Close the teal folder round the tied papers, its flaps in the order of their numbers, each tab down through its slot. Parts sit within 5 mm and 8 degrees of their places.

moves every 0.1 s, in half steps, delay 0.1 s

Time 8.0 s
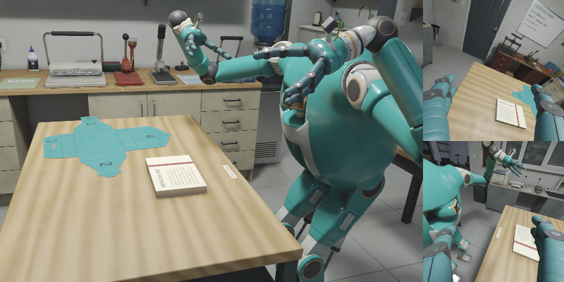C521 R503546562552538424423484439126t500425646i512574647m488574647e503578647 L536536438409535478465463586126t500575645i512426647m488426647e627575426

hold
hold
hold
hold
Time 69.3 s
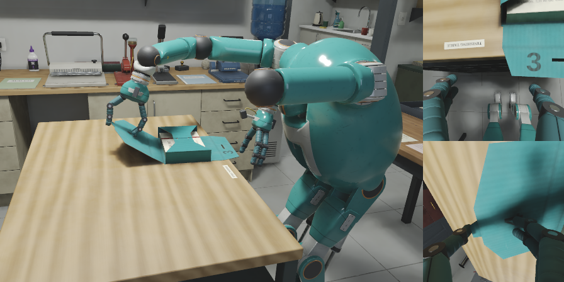C521 R436602534467590472591538515068t500455646i512541646m488541647e492546614 L537618527470593479476514596125t500572646i512430647m488429647e536549469

R514502503495504518500t500504499 L496510500500498500500
R514502503495504518500 L496508502
R514502503497504516500t500504499 L494508500
R512502503497504514500 L494510500
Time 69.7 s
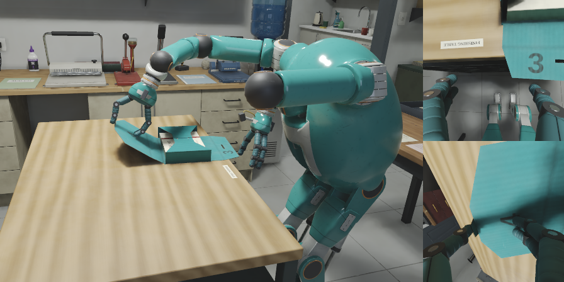C521 R439602535453583470585552510066t500457645i512540646m488541647e493546622 L536621528470593479476514596125t500572646i512430647m488429647e536551469

R512504501497502510500t500503500 L496510500
R510506501498500506500 L496508500
Ri500501501 L496508500
R500498500500500500500i500501500 L496508500
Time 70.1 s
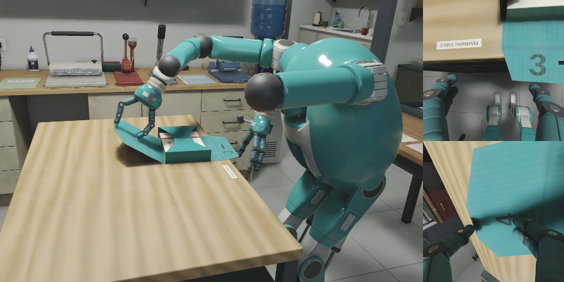C521 R441603535449580470582556509064t500459645i512541646m488541647e493547623 L535623527470593479476514596125t500572646i512430647m488429647e536552468

R486486497503498490500t500499500 L496508500
R474478496505496480500 L494508500
R478484497506496476500t500498500 L494510500
R488498497506494476500 L496510500
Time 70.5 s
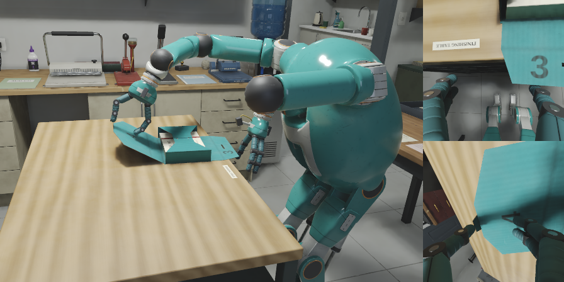C521 R437600535459587471588546512065t500459645i512541646m488541647e493545619 L534625527470593479475514596125t500572646i512430647m488429647e536554468

R490502499506494474500 L496508500
R490502499506494474500 L496508500
R492504499508494474500 L496508498
R494504500508496476500 L494508500
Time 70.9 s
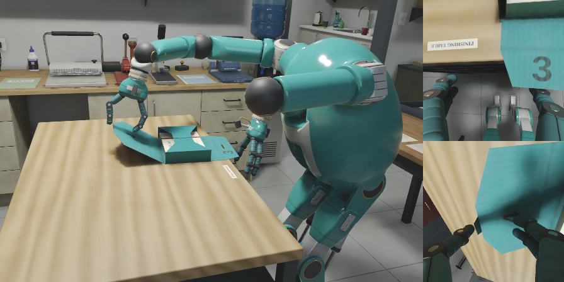C521 R436601535475593474594530517066t500458645i512541646m488541647e493546613 L533626527470593479476514596125t500572646i512430647m488429647e536555468

R496502500503498486500
L500502500
hold
hold
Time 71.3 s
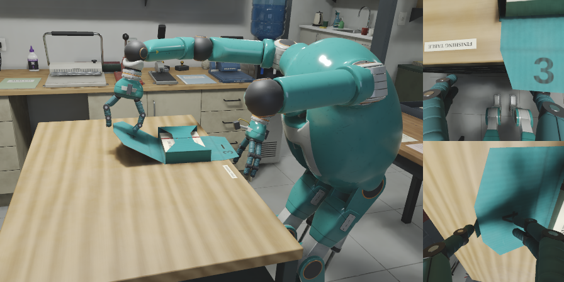C521 R435601535484596475596521519066t500458645i512541646m488541647e493546606 L533627527470593479476514596125t500572646i512430647m488429647e536555468

R504518498502498494500 L498498498
R510532499503496486500 L496494498
R514528499503498488500 L496480498
R514510503 L496464498
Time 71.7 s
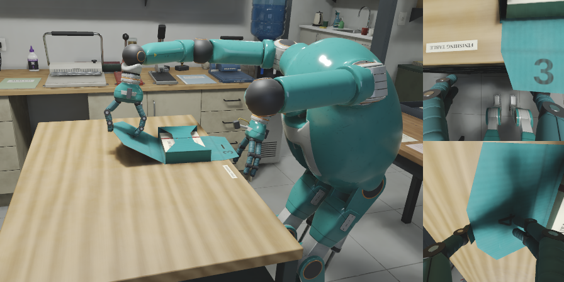C521 R437605534490597476597515521066t500458645i512541646m488541647e493548603 L532626527470593479476514596125t500572646i512430647m488429647e537555468

R516494503 L492448495e504454494
R516484503500500504500 L484436495
R520478505497502508500 L470430492
R526476506497502510500t500503501 L459432489
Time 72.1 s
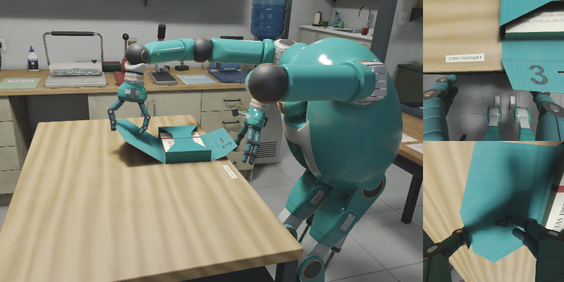C521 R441603535488596476596517520068t500456645i512541646m488541647e493547609 L528612526470593479476514596125t500572646i512430647m488429647e538544465

R534470506497502510500 L447444482510500503500
R540466507497502510500t500504501e503468548 L439458476522500505500
R544468509497502510500 L442468470526500506500
R546468509497502510500t500503500 L450474471524500506500t500500499
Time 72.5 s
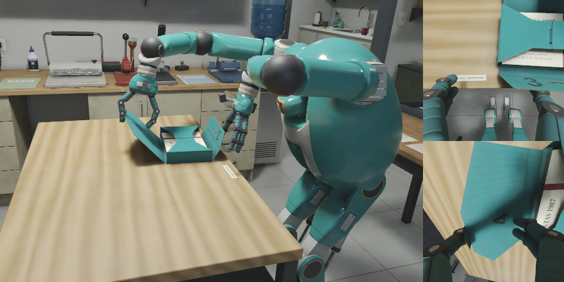C521 R449596537479594474595526518067t500458646i512541646m488541647e493541619 L516602521467594491476501597125t500572646i512430647m488429647e547539453

R543474511 L459488477522500499500
R539478511500500502500 L469500486520500495500
R524488506 L482504493512500497500
Rt500501499 L494502496t500499500
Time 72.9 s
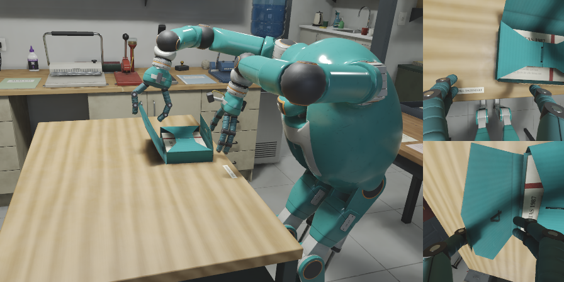C521 R456591539476594474594529517065t500459646i512541646m488541647e494538624 L510601518469595503476489596125t500572645i512430647m488429647e553541446

R500500500500500500500t500500499
R498500500t500499500 Lt500499501
R502500500 L498500496502500498500
R514496503t500499500 L486494475508502495500
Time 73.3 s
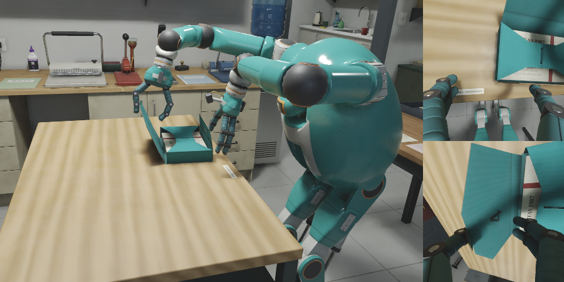C521 R457591539476594474594529517066t500458646i512541646m488541647e494537625 L510601517469595505476487596125t500572645i512430647m488429647e554541445

R528490506500502502500 L475490456513504493500
R536488508 L478496464508504495500e528496478
R538490509500502502500 L485504487
R538492509498502502500 L484510497500500500500
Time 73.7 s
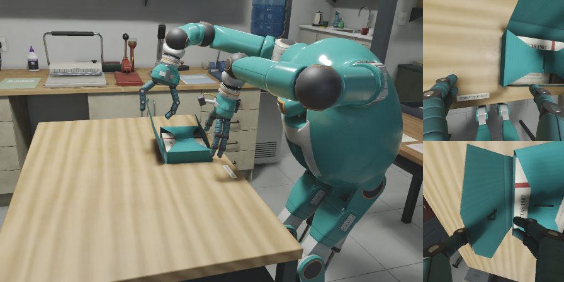C521 R464589540474593474594530516066t500458645i512541646m488541647e495535628 L505600511473596511478483596125t500572645i512430647m488429647e559541440

R536494508498502502500 L484514499
R536496508500502502500 L484518497
R538496509500502504500 L486522497
R538498509 L488526493502500494500
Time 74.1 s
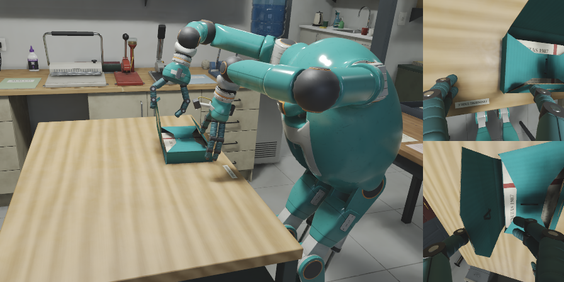C521 R472588542472592474593533514066t500458645i512541646m488541647e496534632 L502603510473595512478482596125t500572645i512430647m488429647e558543441

R537500511500500502500 L491530491505502490500
R535502510 L497530490t500498501
R535504510 L503530490
R535504510 L507526492500500498500t500497501
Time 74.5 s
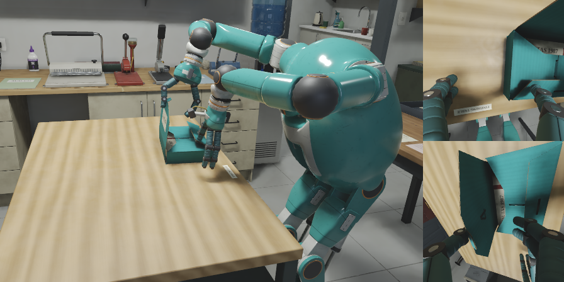C521 R478588544471592473593534514066t500458645i512541646m488541647e496533634 L501609509477596514479480596126t500573645i512430647m488429647e559546440

R537508513 L510522495500500496500
R549518513e503496510 L510514497t500496502
R559532514e501500508 L512506499498500498500t500495502
R561540514500500496500 L512502501
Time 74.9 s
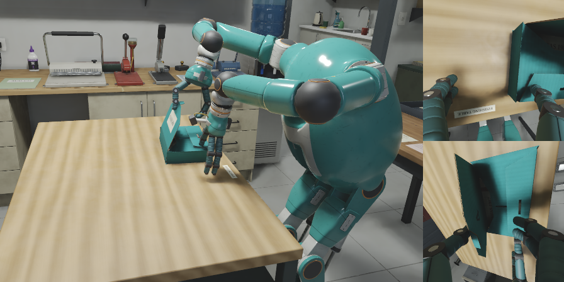C521 R490592547470592473593534514067t500457645i512541646m488541647e497533637 L503612508479596515478480596126t500573645i512430647m488429647e560549439

R553546514503498492500t500500501 L512500503
R543548511 L512502503
R534548506 L514502501t500495502
R524544504500500500500t500501500 L516504501t500495501
